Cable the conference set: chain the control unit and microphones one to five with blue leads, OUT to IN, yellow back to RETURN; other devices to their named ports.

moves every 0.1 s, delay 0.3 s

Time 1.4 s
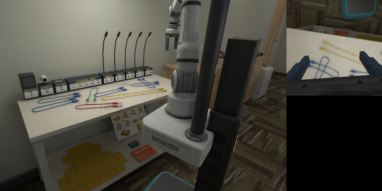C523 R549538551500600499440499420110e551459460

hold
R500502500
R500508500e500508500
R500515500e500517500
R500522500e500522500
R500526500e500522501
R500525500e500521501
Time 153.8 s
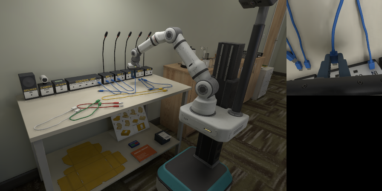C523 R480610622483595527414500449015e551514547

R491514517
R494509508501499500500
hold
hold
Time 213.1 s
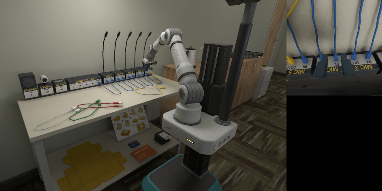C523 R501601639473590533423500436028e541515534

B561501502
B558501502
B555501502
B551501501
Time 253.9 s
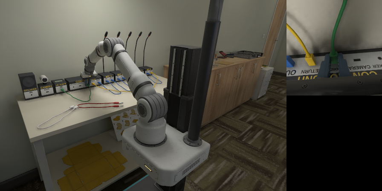C523 R390617575473591533423500436017e461529489

hold
hold
R503489493500501500496
R506479485500503501500
R506476469500508501500
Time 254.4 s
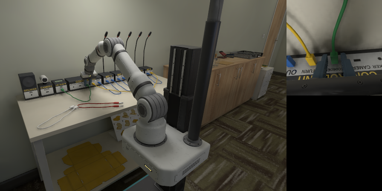C523 R391617575473591533423500436028e461528489

R503483456499514500500
R500491448499518499500
R499497446500520500500
R498500445500520500500
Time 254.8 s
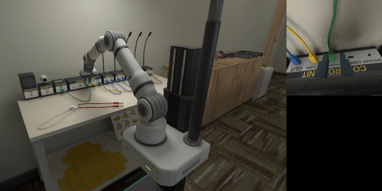C523 R393608560478591536414500449024e464517480

R497500444499521500500
R498500445499521500500
R498501445499521500500
R498500444499522500500
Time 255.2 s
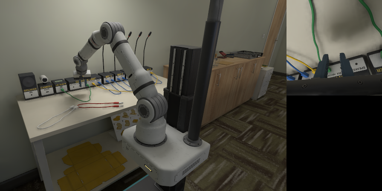C523 R393608540488590541404500473024e463508465

R498500444499522500500
R498500444499521500500
R498500444500521500500
R498502444500521500500
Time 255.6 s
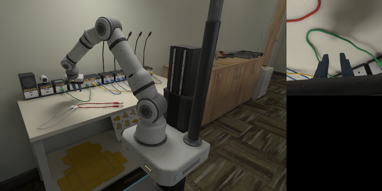C523 R393608516502591542400500504024e461504453

R498504448499520500500
R498510463499514500500
R499515480499508500500
R500512492499504500500
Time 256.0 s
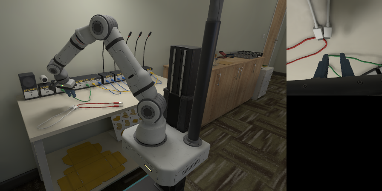C523 R393609490515590540407500536024e458503444

hold
hold
hold
hold
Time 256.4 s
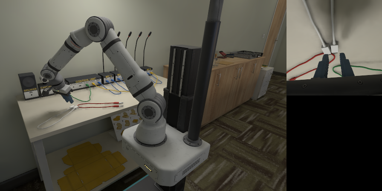C523 R393612486517591539409500541024e455505442

R497504496500500500493
R495509492500501500500
R495512491
R497512494
R499513497
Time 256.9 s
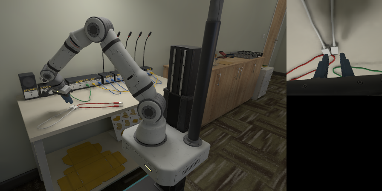C523 R391615484518591538409500542017e454506442

R500513499
R500513500
R500512500
R500508501
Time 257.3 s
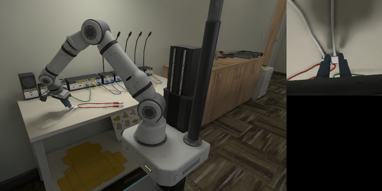C523 R391620483518591538409500542017e451508442

hold
R501499500
hold
R500499500500500500483
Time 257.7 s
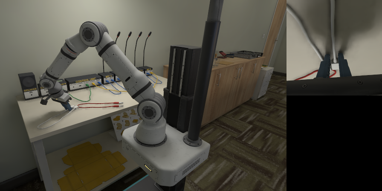C523 R391623483518591538409500542017e449510442

hold
hold
R500500500
hold
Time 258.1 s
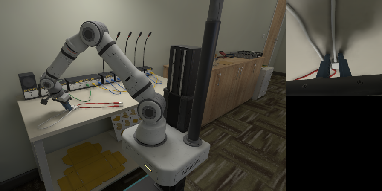C523 R391623483518591538409500542012e449510442

hold
R499500500
R495494502
R490488505
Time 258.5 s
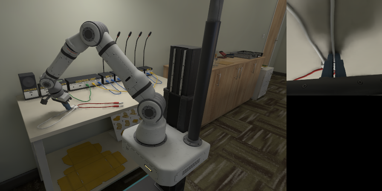C523 R391623483518591539409500542003e449510442

R483491509
R478499511
R481507510
R488510506
